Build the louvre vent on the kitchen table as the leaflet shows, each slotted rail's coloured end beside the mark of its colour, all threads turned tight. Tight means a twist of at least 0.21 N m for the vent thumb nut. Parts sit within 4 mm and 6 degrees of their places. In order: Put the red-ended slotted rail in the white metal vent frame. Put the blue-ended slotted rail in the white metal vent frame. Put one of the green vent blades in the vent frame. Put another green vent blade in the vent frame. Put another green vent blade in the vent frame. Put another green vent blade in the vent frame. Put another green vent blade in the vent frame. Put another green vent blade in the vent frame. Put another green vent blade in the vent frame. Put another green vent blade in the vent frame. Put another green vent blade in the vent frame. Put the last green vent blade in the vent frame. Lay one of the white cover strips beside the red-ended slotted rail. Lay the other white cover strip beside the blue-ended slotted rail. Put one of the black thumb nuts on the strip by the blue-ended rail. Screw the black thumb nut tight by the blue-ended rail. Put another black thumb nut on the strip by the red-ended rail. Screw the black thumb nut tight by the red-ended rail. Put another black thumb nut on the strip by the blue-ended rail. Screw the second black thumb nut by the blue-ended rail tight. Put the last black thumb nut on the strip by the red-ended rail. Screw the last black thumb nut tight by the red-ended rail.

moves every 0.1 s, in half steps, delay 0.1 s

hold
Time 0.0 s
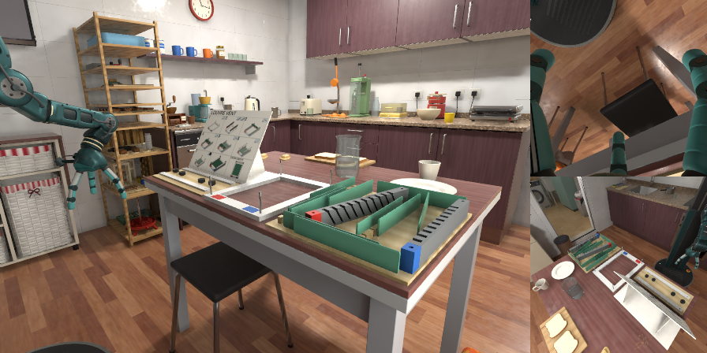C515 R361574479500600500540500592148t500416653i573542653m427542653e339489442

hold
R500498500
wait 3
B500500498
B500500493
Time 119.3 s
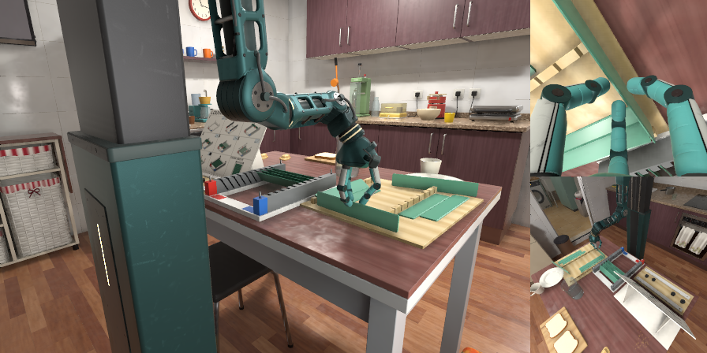C515 R557564431500600501407500536024t500479652i518510652m483510652e493498392

hold
hold
Rt500503500i498499500m502499500
Rt500505500i497498500m504498500
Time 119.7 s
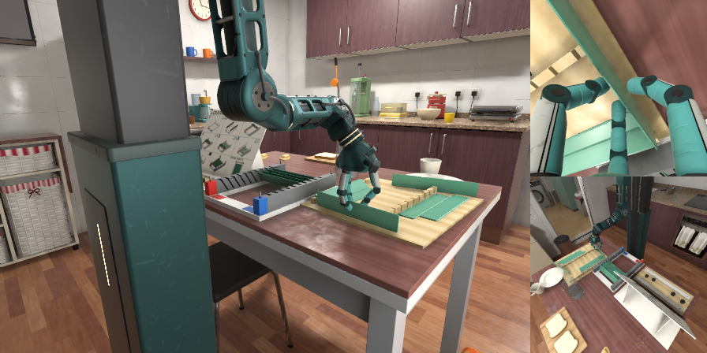C515 R557566431500600501407500536024t500479652i518510652m483510652e493498392

Rt500505500
Rt500505500i496498500m504498500
Rt500505500i496498500m504498500
Rt500505500m504498500
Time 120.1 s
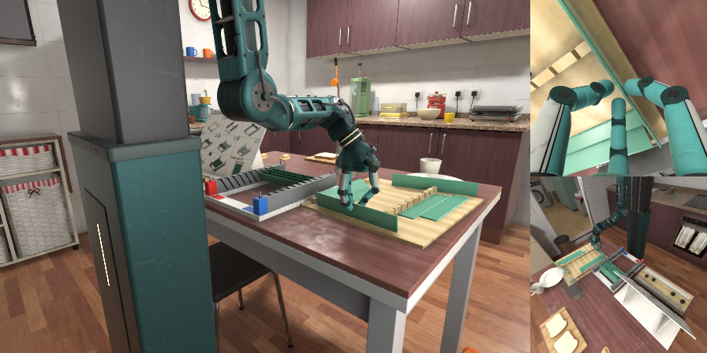C515 R557566431500600501407500536014t500486652i514508652m487508652e493498392

Rt500505500i496498500m504498500
Rt500505500i496498500m504498500
Rt500505500i501500500m504498500
Rt500506500m504498500
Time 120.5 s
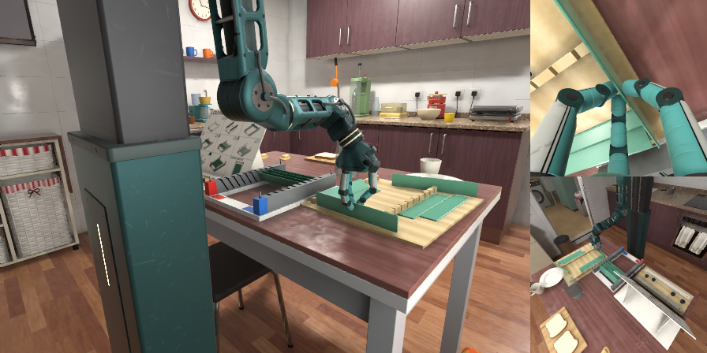C515 R557566431500600501407500536006t500491653i512507653m491505653e493498392

Ri500500499m505497500
Rt500505497i493496497m505497497
Rt500514491i481489489m517490488
Rt500522485i472484480m526485478
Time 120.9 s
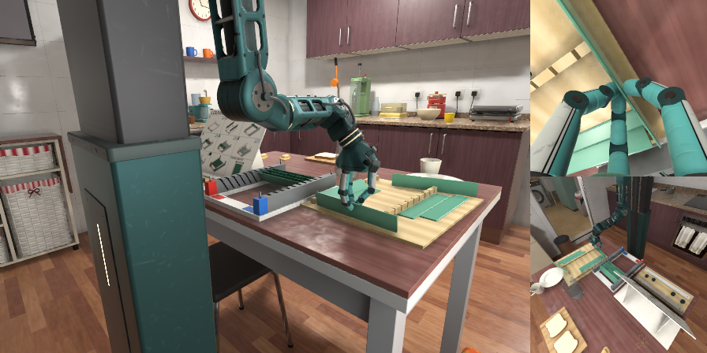C515 R557566431500600501407500536003t500493653i512507652m493504653e493498392

Rt500524483i471483477m528484475
Rm528484476
hold
hold
R500484500
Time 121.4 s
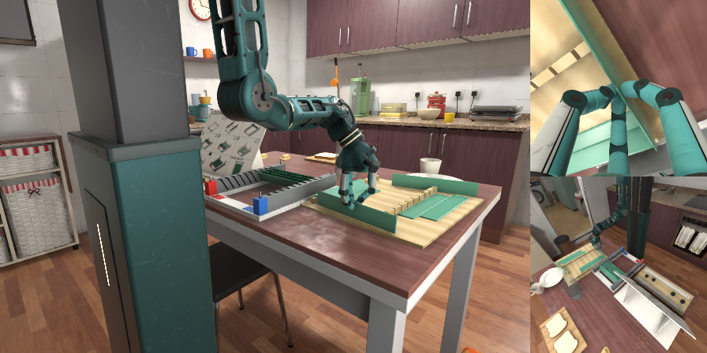C515 R557566431500600501407500536000t500495652i510506651m494503652e493498392

R500466500
R500442500
R496426505502498499500
R473432524505498494500
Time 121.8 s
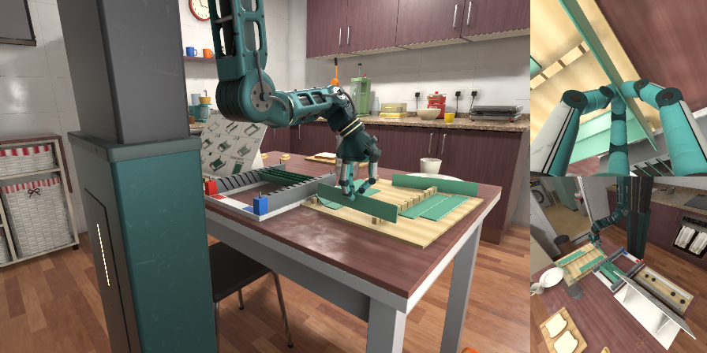C515 R557558431500600501407500536000t500495652i510506651m494503652e492498392

R446452545508498490500
R426476561511498488500
R418490568514498485500
R412498570516498484500
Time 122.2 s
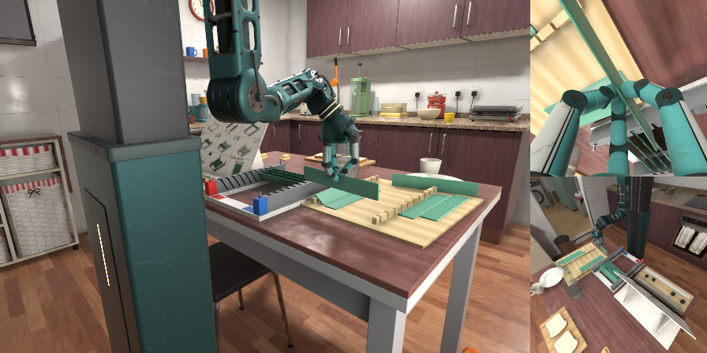C515 R546549441508599507406505535000t500495652i510506651m494503652e489498388

R413498572516498484500
R413498572515496487500
R416498572515496487500
R415498573515496487500
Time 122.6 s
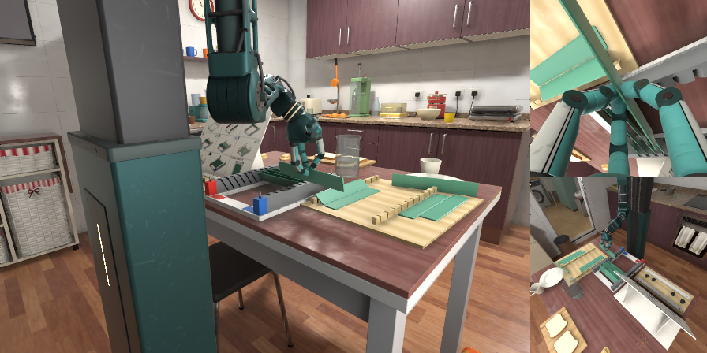C515 R530548453518597516407512534000t500495652i510506651m494503652e488498386

R415500573514496485500
R415498573514494485500
R416500572514494485500
R421504569515494487500
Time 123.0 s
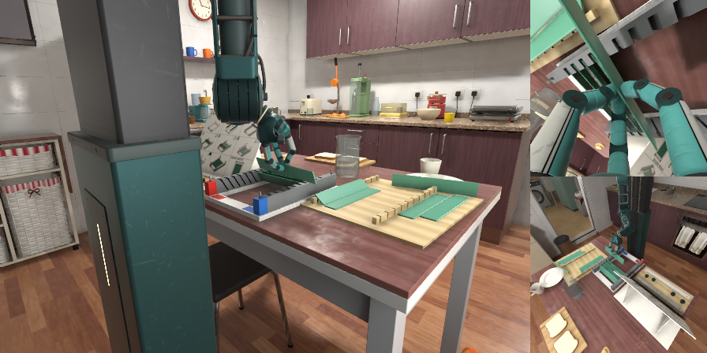C515 R511548470529591528407519533000t500495652i510506651m494503652e488498393

R435510564512494489500i472484478
R464518547508496494500
R492524527
R504518509
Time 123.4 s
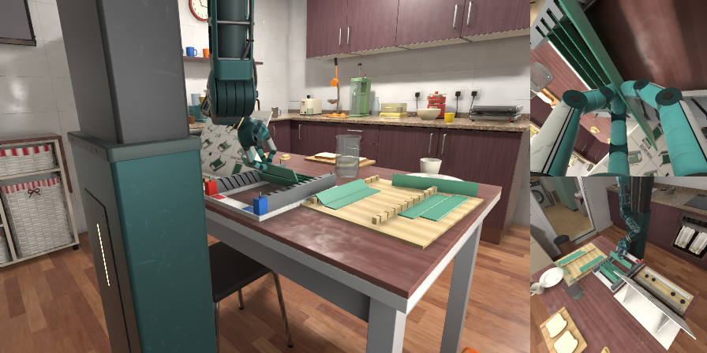C515 R500550482535587536408524532000t500495652i510506651m494503652e484497404

R504506502
R502500499500500500500
hold
hold
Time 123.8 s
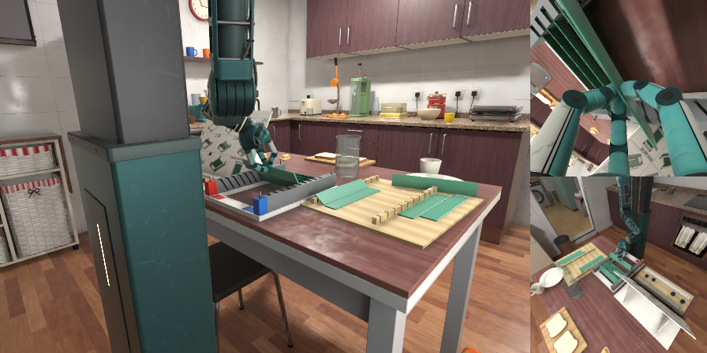C515 R501552482534587536408523532000t500495652i510506651m494503652e484496405

R501502502501498497500
R502504503500498493500
R502508503500498493500
R503510505498498494500
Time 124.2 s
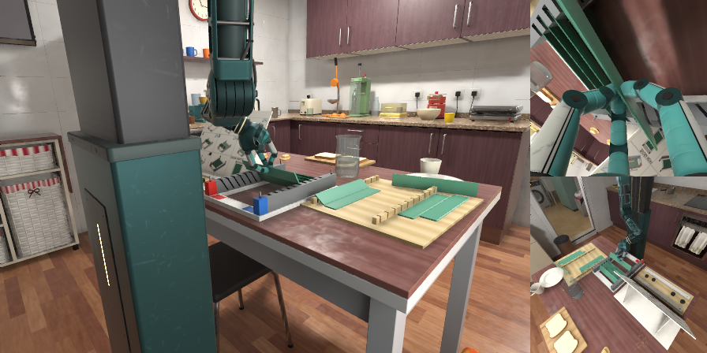C515 R501553483537586536408526531000t500495652i510506651m494503652e484496405

R506514505
R507514507
R508518509
R510522510
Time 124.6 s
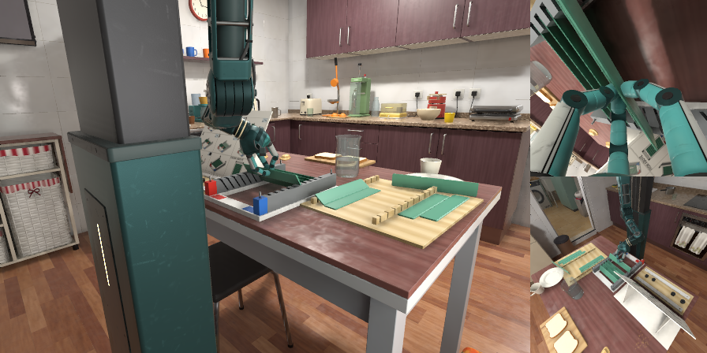C515 R502555484538585536409528530000t500495652i510506651m494503652e483496407

R512526511
R514528513
R512528511
R511524509
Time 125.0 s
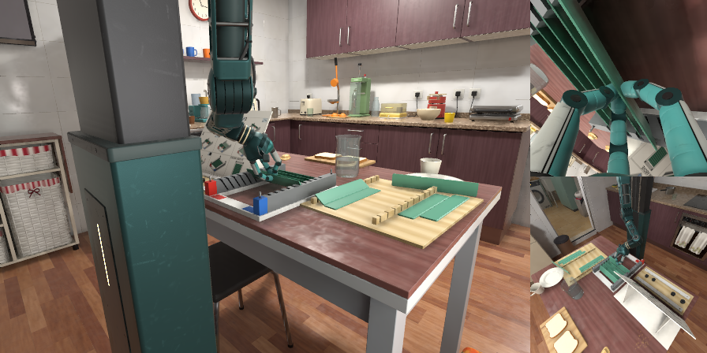C515 R505561487538585536409528530000t500495652i510506651m494503652e483495410

R506512505
hold
R500500500
hold
hold
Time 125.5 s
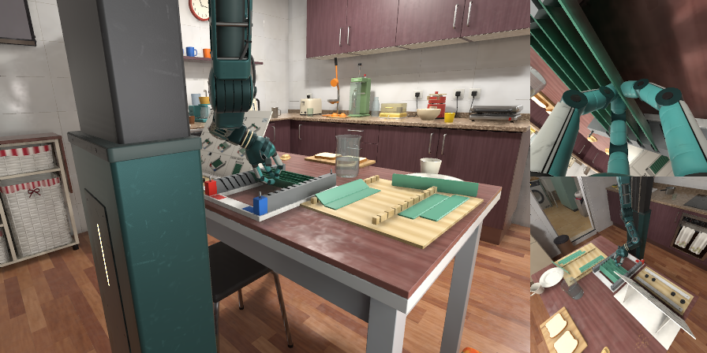C515 R506564488538585536409528530000t500495652i510506651m494503652e483494413

Rt500518489i478487485m522488484
Rt500506497i492495496m508495496
Rt500499500i501500500m499500500
Rt500499500
Rt500499499i501501499m499501499
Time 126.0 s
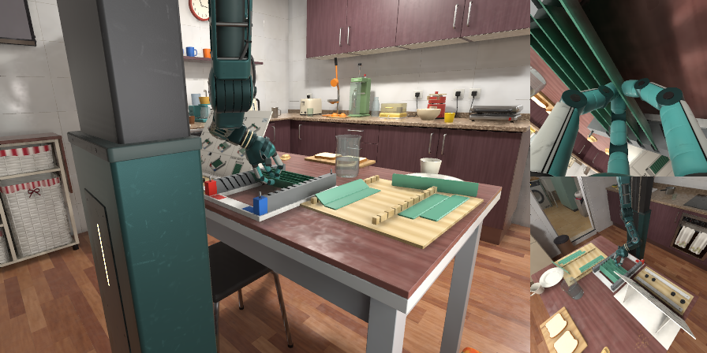C515 R506564488538585536409528530003t500493653i512507652m493504653e483494413

Rt500498499i501501499m499501499
Rt500493499i504502499m495503499
Rt500493500i505503500m495503500
Rt500494501m495503501
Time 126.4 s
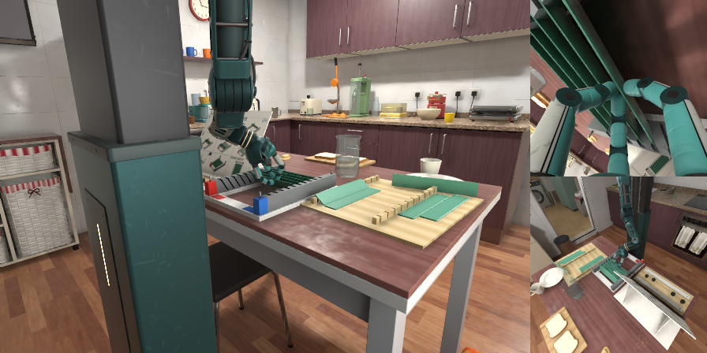C515 R506563488538585536409528530010t500488652i514508651m490506651e483494413

Ri501501501
Ri499499501
Rt500499500i497498501
Ri497498500
hold
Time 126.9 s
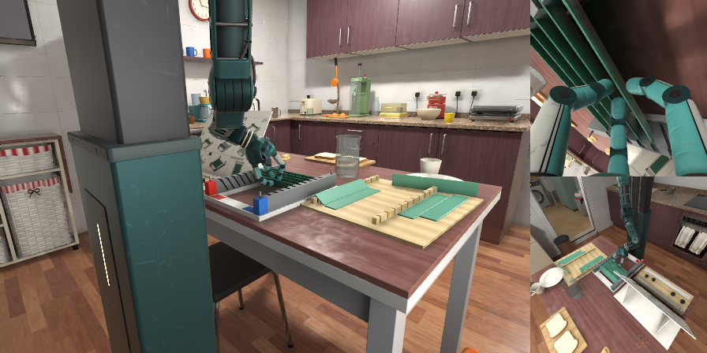C515 R506563488538585536409528530017t500484653i517510652m486508652e483494413

hold
R494488495t500496500i503502500m496502500
R489470488
R489444484
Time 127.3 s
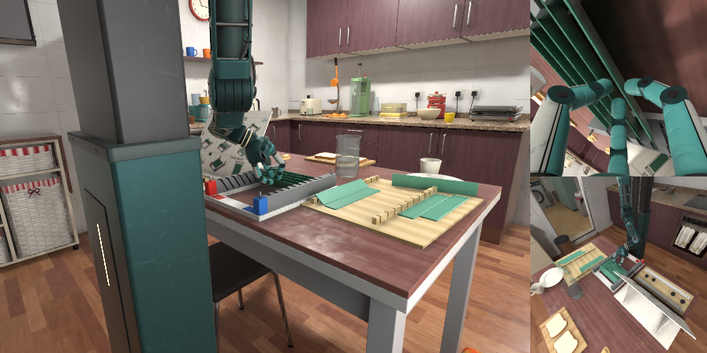C515 R505562487538585536409528530019t500482653i515509652m485509652e483495412

R496428481501502502500t500498500i502501500m498501500
R529446461496510505500t500495500i504503500m495503500
R564478441491518511500
R586502431489524515500
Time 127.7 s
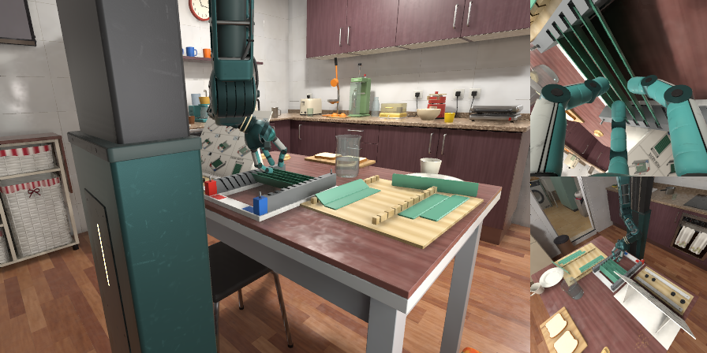C515 R508551481537587533409526533028t500477653i519511652m481511652e485496405

R588508430489524515500
R587510428489524515500
R585510429490524517500
R587510428490524517500
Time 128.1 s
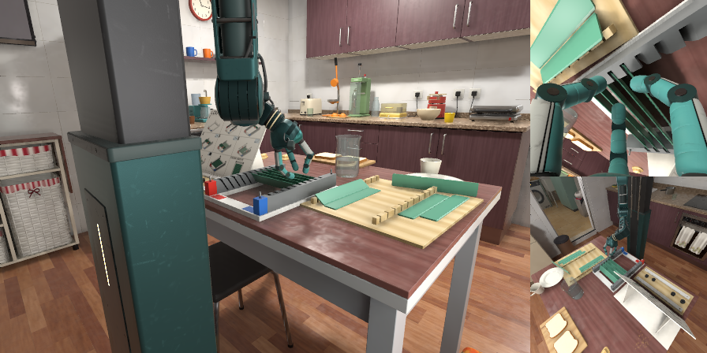C515 R526553466531593520413519546033t500475653i521512653m478513652e489498397

R587510428490522517500
R588510427491522516500
R587510428491522516500
R587510428491522516500
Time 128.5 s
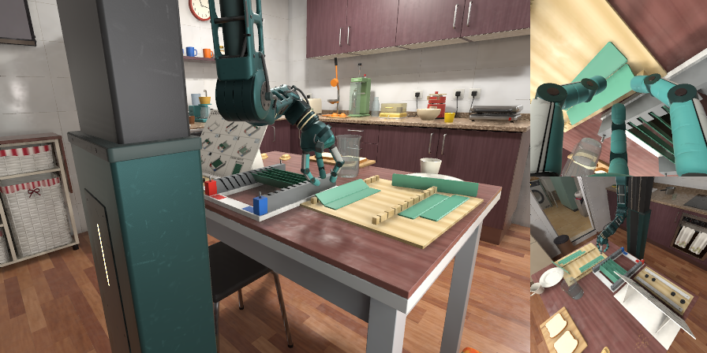C515 R543555451521597510420511558033t500475653i521512653m478513652e491498395

R588510430493520517500
R589510429493520517500
R588512430494520516500
R581520434494520516500
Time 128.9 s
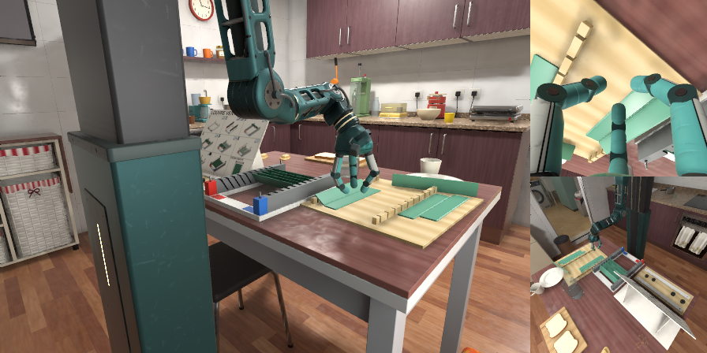C515 R561557436508600503428504569033t500475653i521512653m478513652e497497398

R568528443495516513500
R544532465496510508500
R519532485499504503500
R503522498
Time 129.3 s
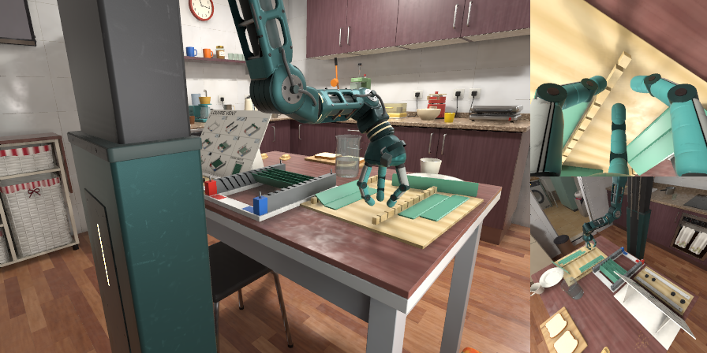C515 R573563426500600500435500576033t500475653i521512653m478513652e507495402

hold
R499500503499500498500
hold
R500500500
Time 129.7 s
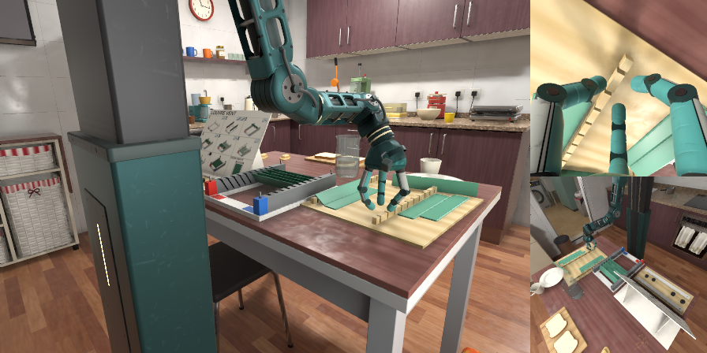C515 R573565426500600500435500576033t500475653i521512653m478513652e508495402

R502502499
R501512497
R501526497
R502534499
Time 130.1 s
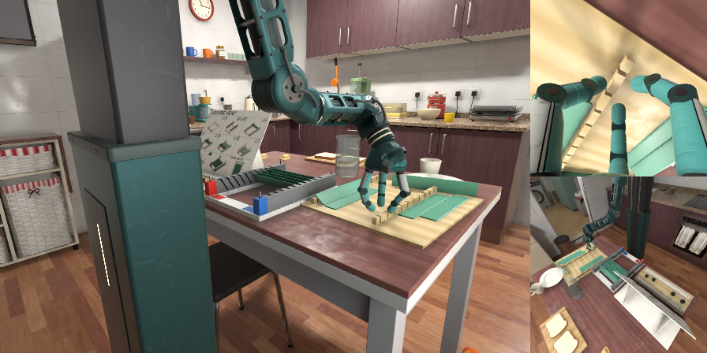C515 R573567426500600500435500576033t500475653i521512653m478513652e508495402

R502532499
R500520500
hold
hold
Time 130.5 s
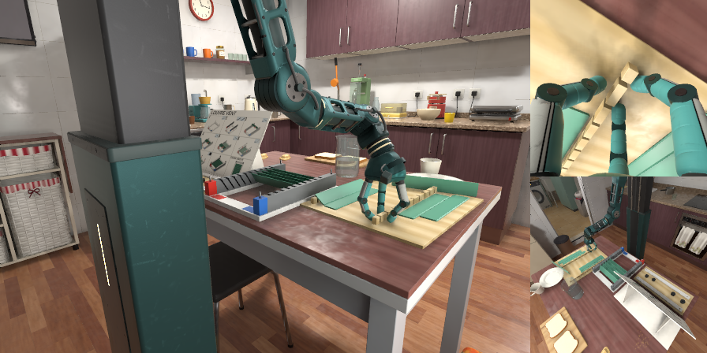C515 R573572426500600500435500576033t500475653i521512653m478513652e510494403

Rt500503500i497498500m502499500
Rt500509500i492496500m507496500
Rt500512500i490494500m510494500
Rt500504499i498499499m503498499
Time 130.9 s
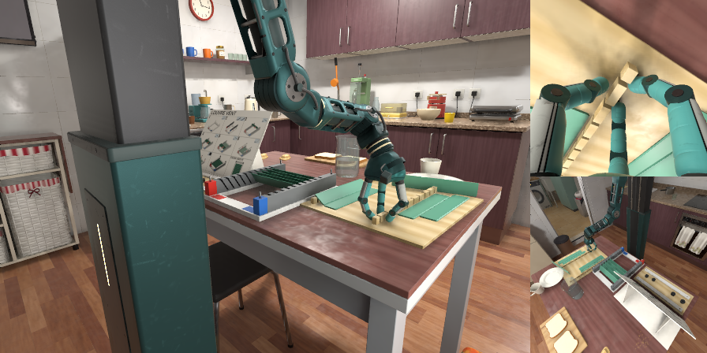C515 R573572426500600500435500576024t500480653i518510653m481511653e510494403

Rt500505497i492495495m508496496
Rt500513492i482489488m517490489
Rt500521488i473485482m525485483
Rt500521487
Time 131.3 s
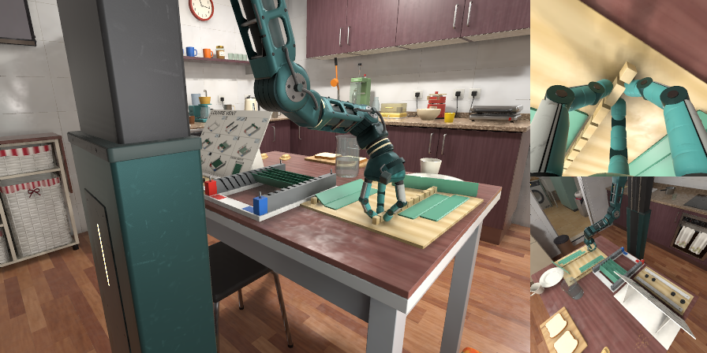C515 R573572426500600500435500576015t500484652i513508651m487508651e509494403

Rt500524486i481488487m518489488
Rt500524487i484490489m514491490
Ri485489489m513491490
Ri486489489m513490490
Rt500525486i486488489m513490490
Ri486488489m512489491
Ri487487489m512489491
R501498497i487487490m511488491
R498498494i488486490m511488491
R496498491i488486490m510487491
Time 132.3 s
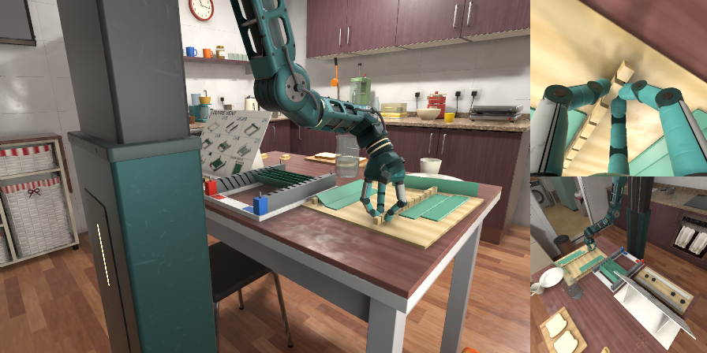C515 R573572426500600500435500576007t500482652i507504649m493504648e509494403

R491500487t500526485i489486489m510487491
R488500486i489486490m510487491
R484500484i489485490m509487491
R483498483500498500500i490485490m509486491
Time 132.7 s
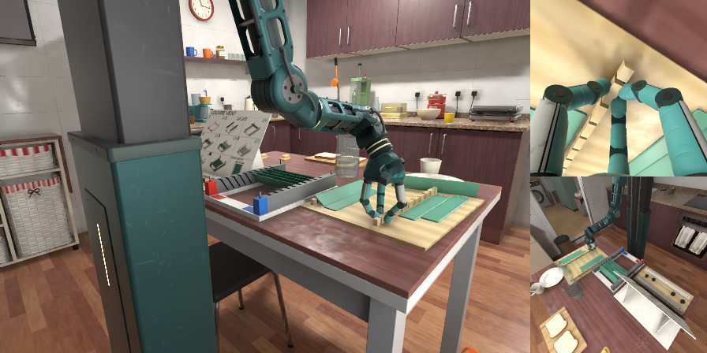C515 R571572424501600500435500576007t500482652i507504649m493504648e508495402

R482498481i490485490m508486491
R482498481t500527484i491485490m508486492
R482500481i491485490m507486492
R481498479498498501500i492484491m507486493
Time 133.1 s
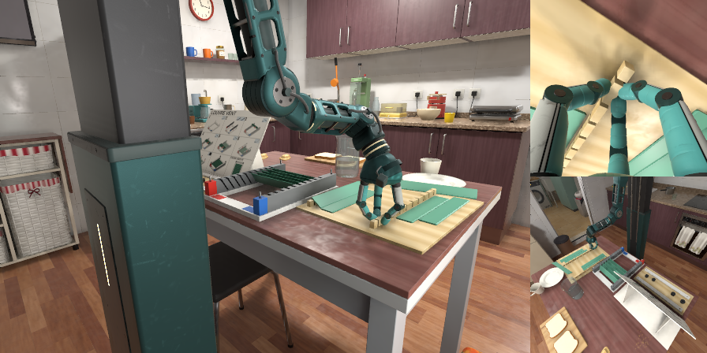C515 R568572421500600500434500575007t500482652i507504649m493504648e504496399

R480498478i492484491m506486493
R479498476500498500500i492484491m506486493
R479500476i493484491m505486493
R479500476500496500500i493484492m504486494
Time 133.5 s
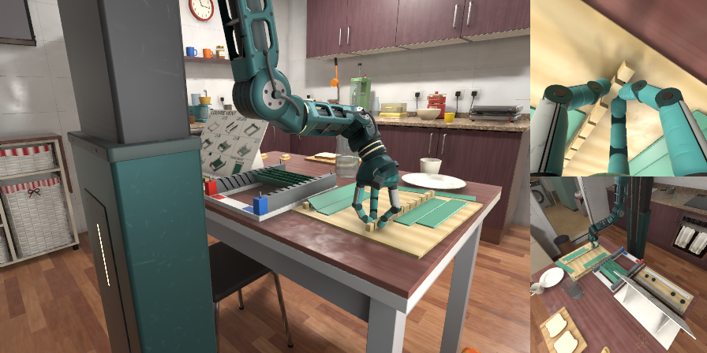C515 R564572416500600500433500575007t500482652i507504649m493504648e499497395

R479498476t500528483i494484492m504485494
R477498474i494483492m503485494
R477500474500498500500i494483492m503485494
R477500477i494483492m503485494
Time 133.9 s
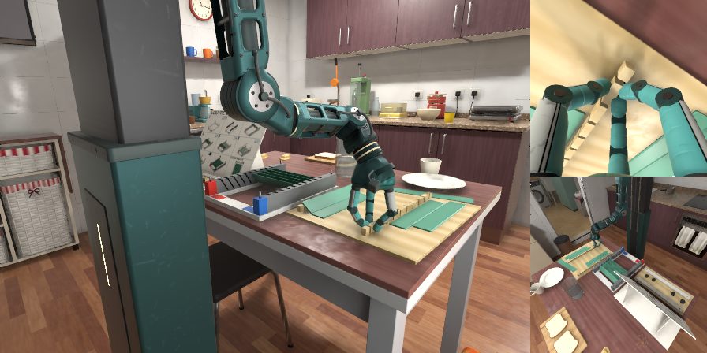C515 R560572411500600500432500574007t500482652i507504649m493504648e494498392

R477498477500496500500i495484492m503485494
R476500475i495484492m503485494
R479500476t500528482i495483492m502485494
R479498476498498501500i494483493m502485495
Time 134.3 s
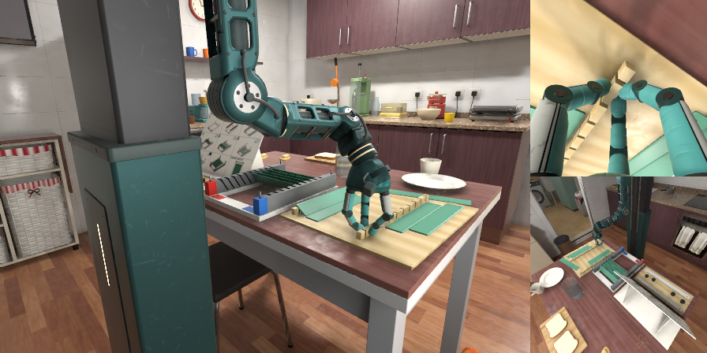C515 R556572407501600501431500573007t500482652i507504649m493504648e488498388

R480498478i494483493m502485495
R481498479500496500500i494484493m502485495
R482498481i494483492m502485495
R482498481i495484492m502485495
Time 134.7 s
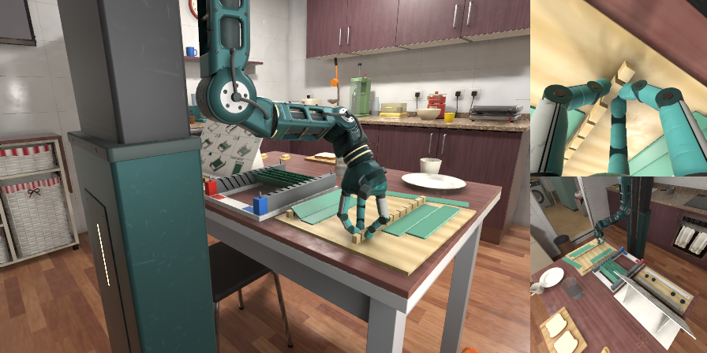C515 R552572402500600500430500572007t500482652i507504649m493504648e484498386

R483498483i495484492m502485495
R484498484i495484493m502485495
R487498485500498500500i494483493m502485495
R489498488i494483493m502485495
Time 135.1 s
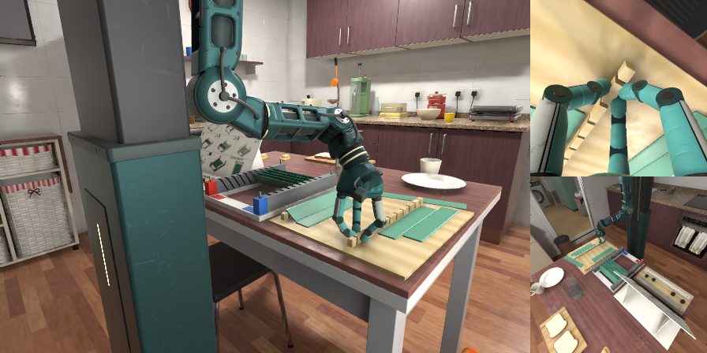C515 R549572399500600501430500572007t500482652i508504649m493504648e479497384

R490498490i494483493m502485495
R492500491i494483492m502485495
R493500493498498501500i495483492m502485495
R494498495i495483492m502485495
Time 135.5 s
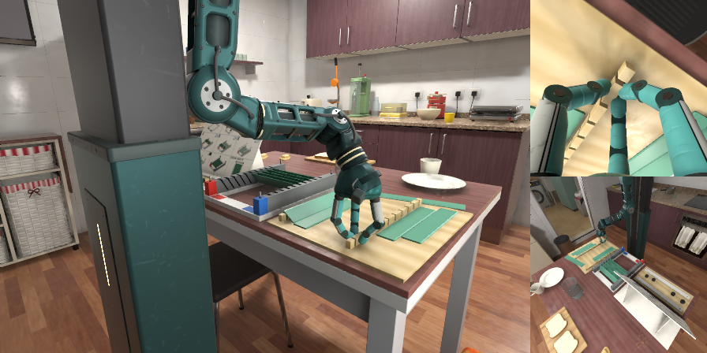C515 R548572397500600501430500571007t500482652i507504649m493504648e477497383

Ri495484493m502485495
Ri494483492m502485495
Ri494483492m502485495
Ri494483492m502485495
Rt500522488i493491495m504493497
Rt500508497i499496499m501496499
Rt500499500i501500500m499500500
Rt500499500i501501500m499501500
Rt500499500i502501500m498501500
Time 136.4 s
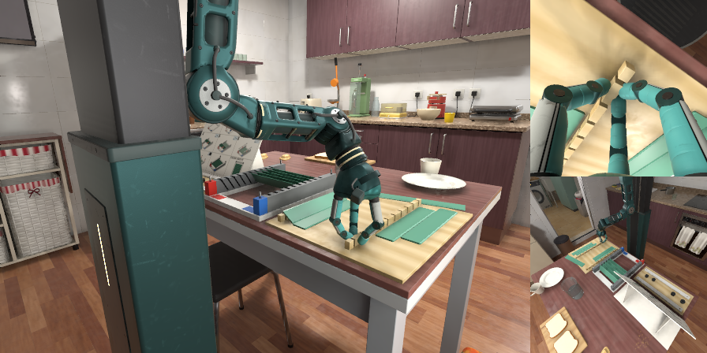C515 R547572397500600500430500571008t500481652i508504649m492505649e477497383

Rt500499499i502501500m498501500
R502500499t500496500i507504501m494504501
Rt500495499i511506502m490506502
Rt500497500i513507503m491505503
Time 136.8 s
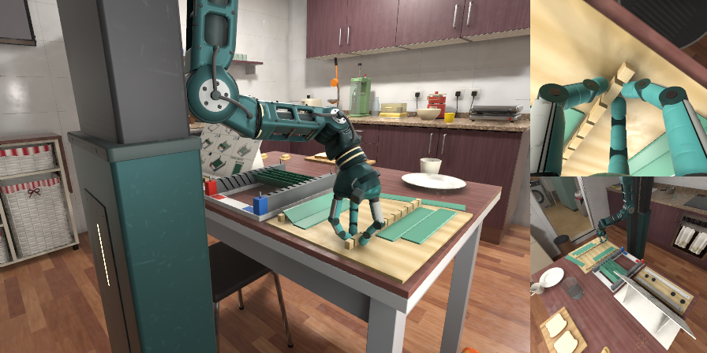C515 R547572397500600500429500571018t500477652i512507650m488507649e477497383

R500500500t500501500i508505502
Rt500501501i503502502m497502502
Rm498501501
hold
hold
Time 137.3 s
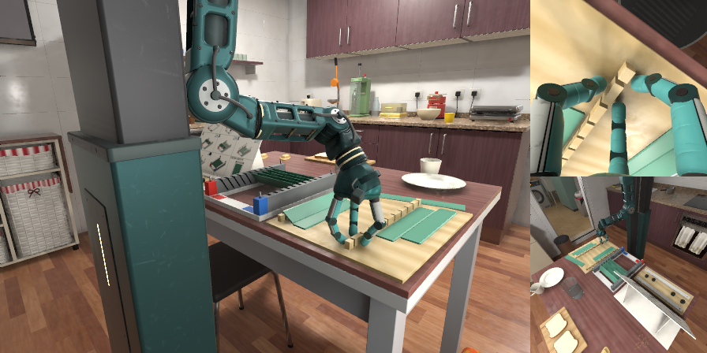C515 R547572397500600500429500571032t500475653i522512653m480512652e477497383

R500488500t500498499i502501499m497502500
R499474503t500496499i503502499m496502500
R499462520499500498500t500497500i503502500m496502500
R502460542t500498500
R503470571499502498500t500494500i506503500m494504500
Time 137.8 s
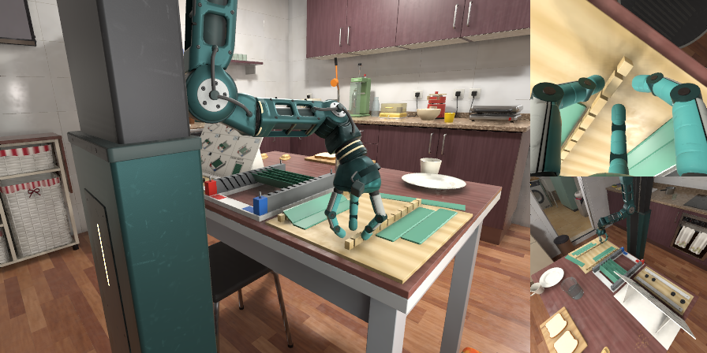C515 R547567398500600500429500571038t500472652i524514652m477513652e476497382

R505482591499504498500t500488500i510506500m490506500
R502490601497504499500t500484500i514508500m486508500
R503494600t500482500i516509500m484509500
R501500594499502498500t500482500i517510500m483510500
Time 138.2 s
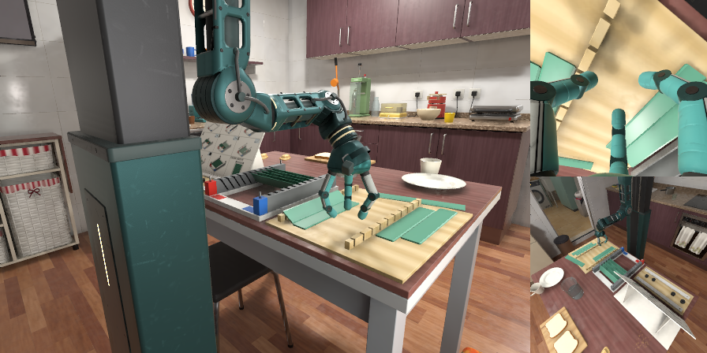C515 R547563414502600498431503572059t500461652i532519653m468519652e485498385

R501508579499504498500t500482500i517510500m483510500
R501518550t500482500i517510500m483510500
R500524522t500485500i514508500m486508500
R501518504t500490500
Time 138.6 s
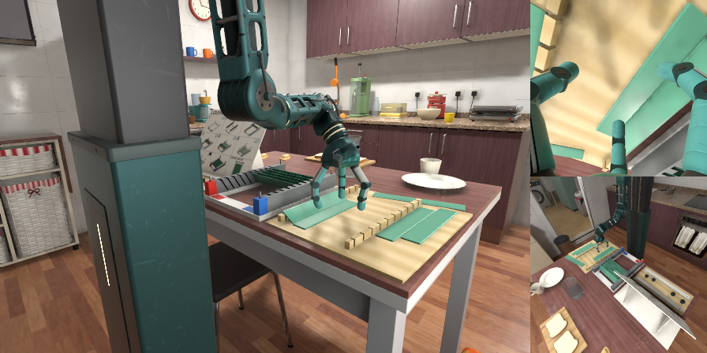C515 R548563430503600497432505573099t500442653i550529653m450529653e493498394

hold
hold
hold
R500510500
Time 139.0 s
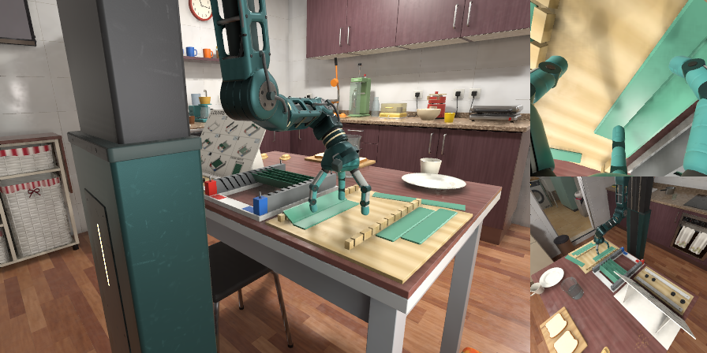C515 R548566431503600497432504574124t500429653i561535653m439535653e494498395

R500518500
R500522500
R500520500
R500518500
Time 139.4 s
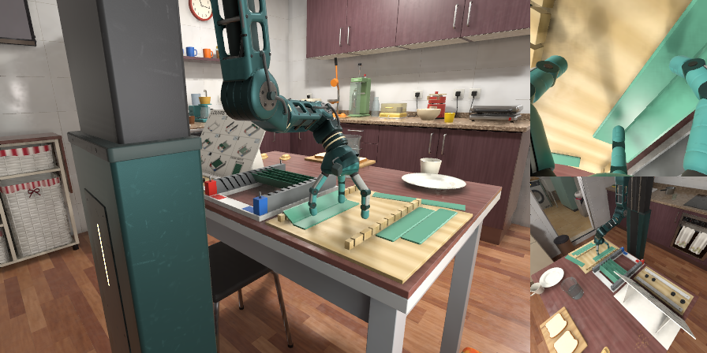C515 R548569431503600497432504573124t500429653i561535653m439535653e494498395

R500512500
R497506502
R493506505
R491506508500500500500
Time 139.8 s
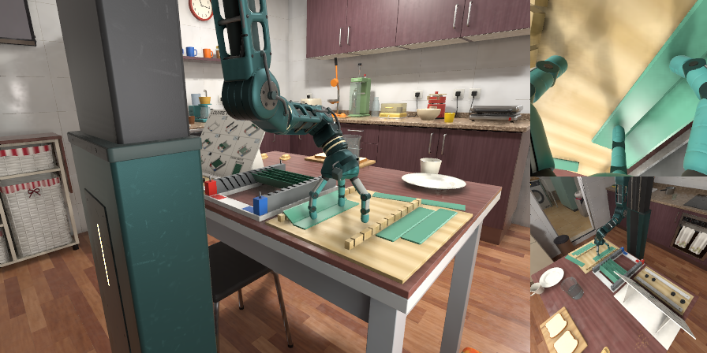C515 R548571431503600497432504573124t500429653i561535653m439535653e495498396

R490506510m499500500
R490506510
R490506510
R490504510
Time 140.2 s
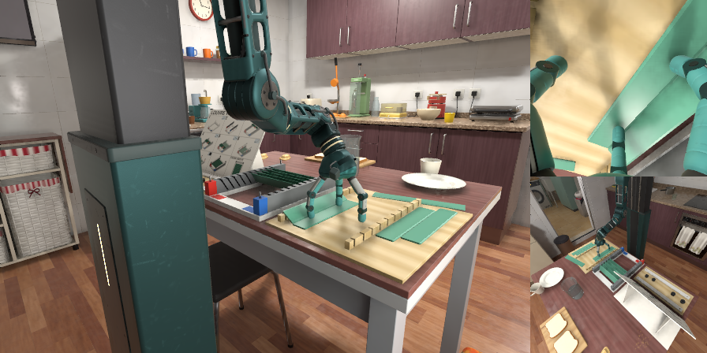C515 R546571433502600498432503573125t500429653i561535653m439535652e495498396

R490504510
R491504511
R491504508
R495504506
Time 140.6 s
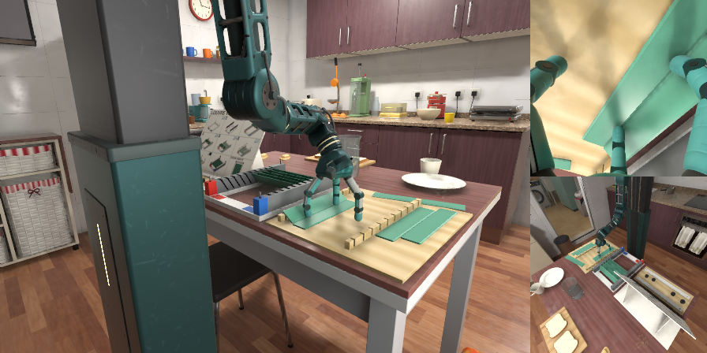C515 R545571435502600498432503573125t500429653i561535653m438536652e495498397

R497504502
hold
hold
R497504502
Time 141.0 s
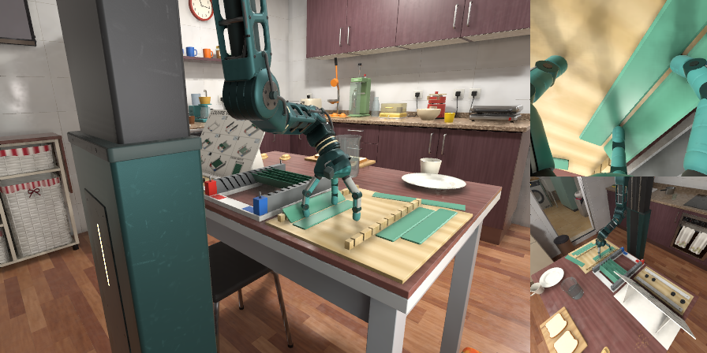C515 R544571435502600498432503574126t500429653i562536653m438536652e495497397

R493502505i499500500
R493502507
R495502506
R496502508
